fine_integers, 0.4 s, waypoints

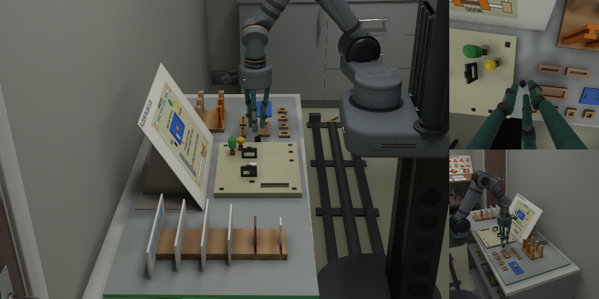R 410 -78 75, 0 1 -100, 78 -63 -1, 27. Base. Camera 334 1670 958, 9 -87 -48, -100 -8 -4
41018,-7803,7517,-28267,-13510,-60,2712,0,0,0

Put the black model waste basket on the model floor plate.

41195,-7929,3862,-28750,-12800,-128,2717,-4,-16,0
